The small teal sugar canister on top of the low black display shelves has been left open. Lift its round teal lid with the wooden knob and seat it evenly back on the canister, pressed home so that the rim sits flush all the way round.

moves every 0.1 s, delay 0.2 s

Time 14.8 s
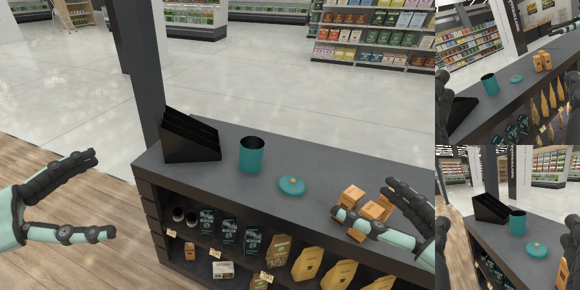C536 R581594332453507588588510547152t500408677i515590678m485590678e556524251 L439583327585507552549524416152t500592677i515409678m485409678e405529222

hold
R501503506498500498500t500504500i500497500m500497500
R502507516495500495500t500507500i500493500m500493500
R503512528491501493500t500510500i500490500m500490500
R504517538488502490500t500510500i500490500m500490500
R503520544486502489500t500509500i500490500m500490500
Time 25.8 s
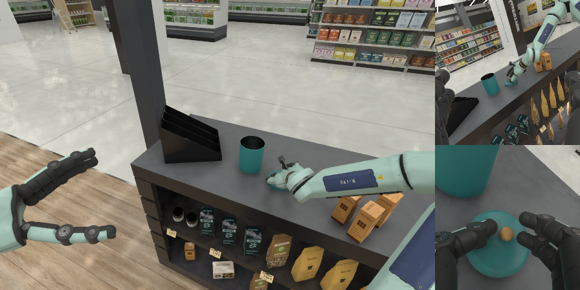C536 R564657422503558581592466521022t500478675i515523677m485523677e611561315 L439583327585507552549524416152t500592677i515409678m485409678e405529222

Rt500501501i500497501m500497501
Rt500503500i500496500m500496500
Rt500503501i500495500m500495500
Rt500504501i500495500m500495500
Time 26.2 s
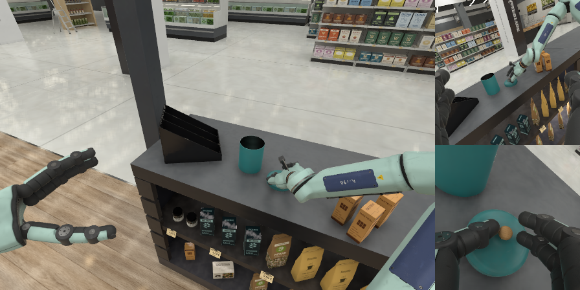C536 R564657422503558581592466521022t500478676i515523678m485523678e611561315 L439583327585507552549524416152t500592677i515409678m485409678e405529222

Rt500499500i500495500m500495500
Ri500495500m500495500
Ri500495500m500501500
Ri500495500m500501500
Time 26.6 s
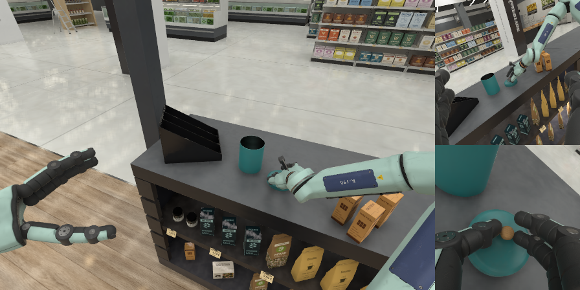C536 R564657422503558581592466521014t500480676i515516678m485517678e611561315 L439583327585507552549524416152t500592677i515409678m485409678e405529222

Ri500495500
Ri500495500
Ri500495500
Rt500504499i500497498m500495498
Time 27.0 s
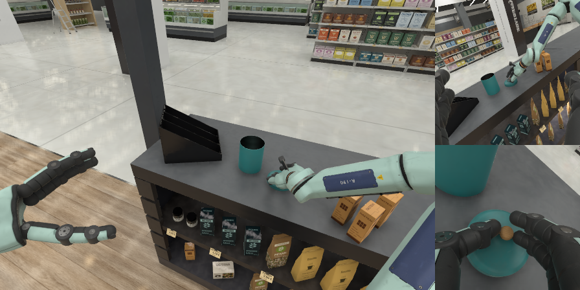C536 R564657422503558581592466521012t500480676i515510678m485519678e611561315 L439583327585507552549524416152t500592677i515409678m485409678e405529222

Rt500511496i500493496m500490496
Rt500516494i500490495m500486495
Rt500509497i500496498m500490497
Rt500503499i500502501m500492498
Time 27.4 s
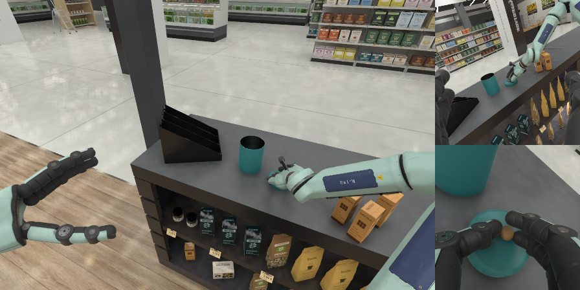C536 R564657422503558581592466521004t500483675i515503675m485518678e611561315 L439583327585507552549524416152t500592677i515409678m485409678e405529222

hold
hold
R500494500t500504499i500501501
R500487500
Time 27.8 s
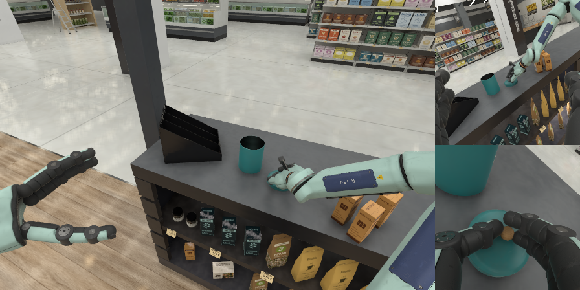C536 R564657422503558581592466521005t500483675i515504675m485518678e610561315 L439583327585507552549524416152t500592677i515409678m485409678e405529222

R499476500
R499468500500501500500e481472484
R498459501500502500500t500508497i500498499m500491497e474467480
R497454502500502500500t500509496i500496498m500489496
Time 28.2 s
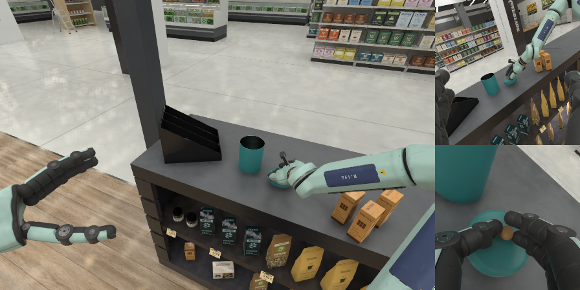C536 R564648421504558581592466520006t500482676i515505676m485517678e605553310 L439583327585507552549524416152t500592677i515409678m485409678e405529222

R496451503500502500500t500511496i500495498m500488496
R494451504500502500500t500512495i500495498m500486495
R490454508500502499500t500513495i500496498m500484494
R484459514500502500500i500497498m500483493
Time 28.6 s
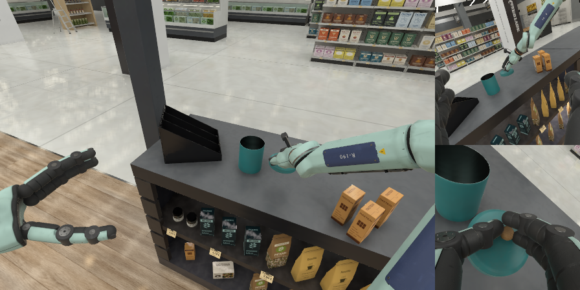C536 R563629423506558581592466518002t500484675i515500674m485518679e590538300 L439583327585507552549524416152t500592677i515409678m485409678e405529222

R476472522500502500500t500513495i500496499m500482493e503507515
R469487527500502500500i500497499e516521534
R469499527500502500500e515526542
R472503523e508524539
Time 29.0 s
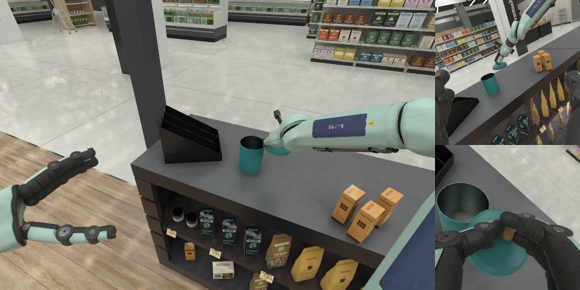C536 R553616431508558581593466515001t500485675i515498674m485518679e588539305 L439583327585507552549524416152t500592677i515409678m485409678e405529222

R478503517501501500500
R485502512501501500500
R493501506
hold
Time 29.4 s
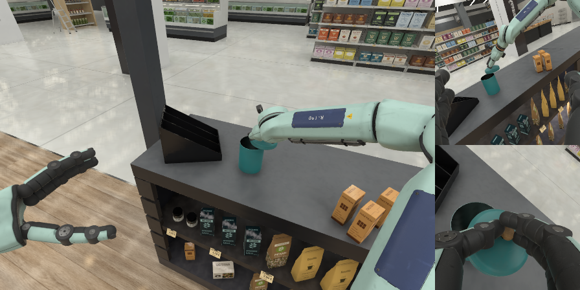C536 R543617439510558581593466513001t500485675i515498674m485518679e590547318 L439583327585507552549524416152t500592677i515409678m485409678e405529222

hold
R500500500
hold
R496501503500500499500
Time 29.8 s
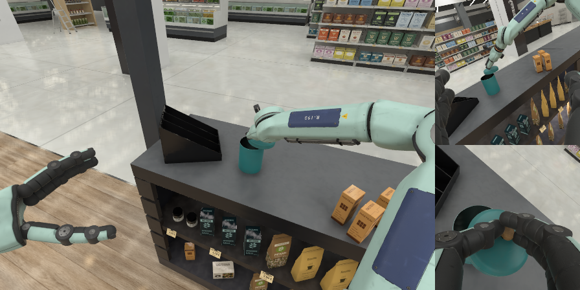C536 R543617439510558581593466513001t500485675i515498674m485518679e590547319 L439583327585507552549524416152t500592677i515409678m485409678e405529222

R489501509499500498500
R484503513499500498500
R482506515499500498500
R486508512500500498500
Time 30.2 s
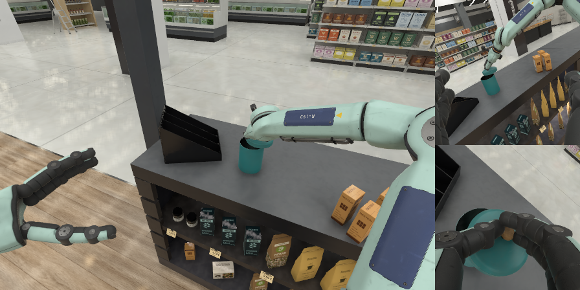C536 R539618443511558580592464514001t500485675i515498674m485518679e588550324 L439583327585507552549524416152t500592677i515409678m485409678e405529222

R490509507500500498500
R495509503
R498507501i500497499m500481493
R500507500e504506504
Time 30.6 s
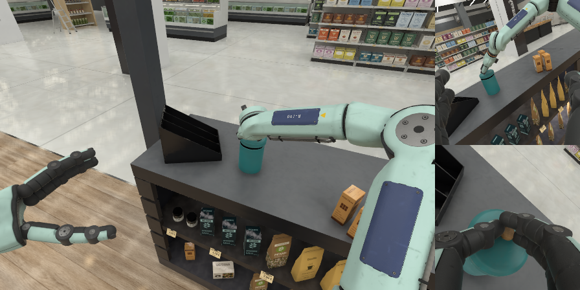C536 R534622446513559580591461514001t500485675i515498674m485518679e586554331 L439583327585507552549524416152t500592677i515409678m485409678e405529222

R501507500
R500507500
R500507500
R499506499
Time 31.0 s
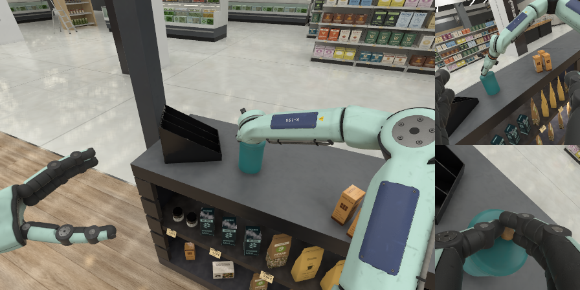C536 R535625446513559580591462514000t500485675i515498674m485517679e587556332 L439583327585507552549524416152t500592677i515409678m485409678e405529222

hold
hold
R500500500
hold
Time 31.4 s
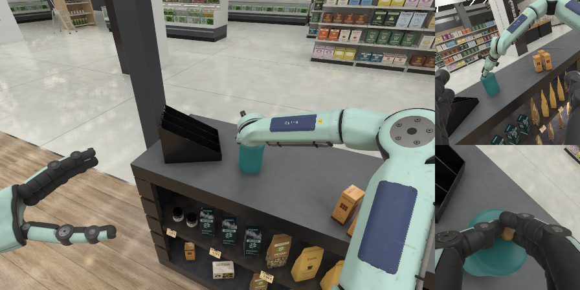C536 R534627446513558580591461514000t500485675i515498674m485517679e587557333 L439583327585507552549524416152t500592677i515409678m485409678e405529222

R500501500
R500504500
R500506500
R500508500m500480492
R501509501
R501511501
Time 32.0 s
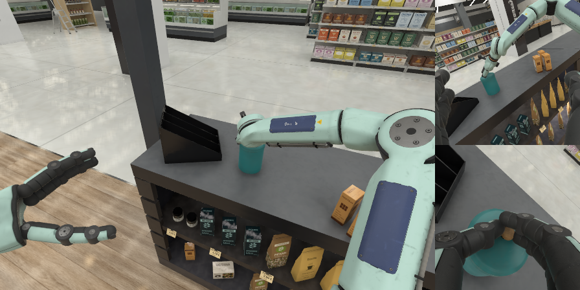C535 R534627446513558581591461513000t500485675i515498674m485518679e587557334 L439583327585507552549524416152t500592677i515409678m485409678e405529222

R501511501
hold
hold
R502510501t500506498i500498499m500489496
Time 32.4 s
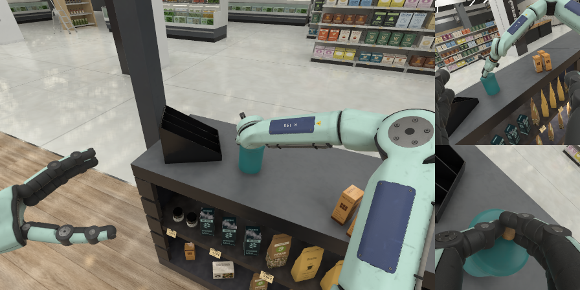C535 R534628446513557581591461513000t500486675i515498674m485519679e587557334 L439583327585507552549524416152t500592677i515409678m485409678e405529222

R502508501t500499500i500499500m500499500
R502507501i500501500m500500501
R502506501t500499500m500499500
R502504501t500498501i500501500m500500499
R502503501t500497501i500502500
R502502501t500493501i500506500m500503499
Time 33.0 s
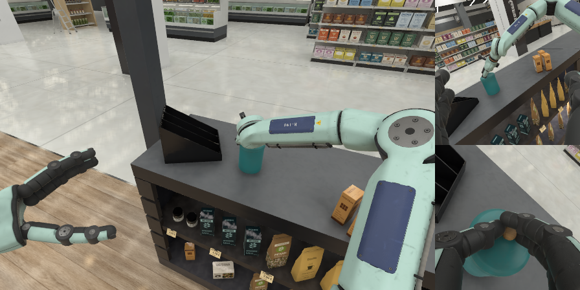C536 R534628446513558581591461513002t500486675i515499674m485522680e587557334 L439583327585507552549524416152t500592677i515409678m485409678e405529222

R502501501t500486502i500513502m500506499
R502499500t500480502i500520503m500509499
R501497500500500500500t500475502i500522503m500509500
R501491499501501500500t500472501i500522502m500509500
